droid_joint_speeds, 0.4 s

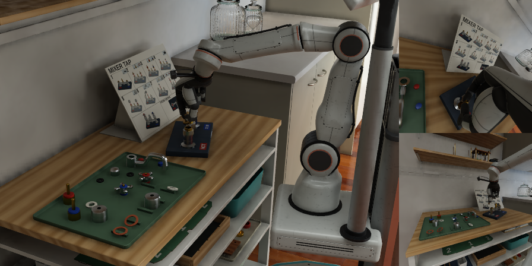R joints 1 -14 120 -53 67 51, 508 -99 147, -1 1 -100, 57 -82 -1, 0, tips 24 52 155, 26 77 157, 9 63 92, -14 60 82, -31 59 74. Torso joints 296. Base. Camera 106 1601 857, 19 -90 -40, -98 -21 1

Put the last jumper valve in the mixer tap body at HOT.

[0.38, 0.11, -0.02, 0.19, -0.34, -0.21, 1.00, 0.000, 0.000, 0.000, 0.000, 0.000, 0.000, 0.000, 0.000, 0.000, 0.000, 0.000, 0.000, 0.000, 0.000, 0.000, 0.000, 0.000, 0.000, 0.000]
